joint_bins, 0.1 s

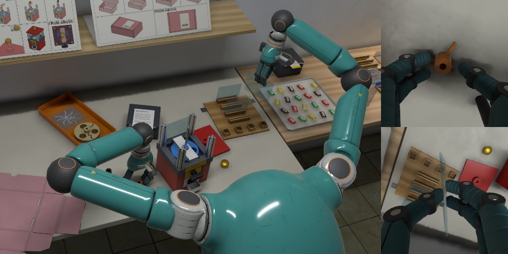R joints 138 72 -79 83 115 -106 -75, 535 -228 293, -3 6 -100, -52 85 7, 0, tips 0 -8 145, 12 7 146, -12 7 146. L joints 102 87 -77 128 91 -78 -9, 417 250 31, 0 0 -100, -26 97 0, 34, tips 0 26 145, 12 -25 147, -12 -25 147. Torso joints 351. Base. Camera -531 587 1318, 63 -33 -70, -36 -93 12

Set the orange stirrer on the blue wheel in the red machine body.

128 128 128 128 128 128 128 0 128 128 128 128 128 128 128 128 128 127 128 128 128 127 129 128 68 128 128 128 128 128 128 128 128 128 128 128 128 128
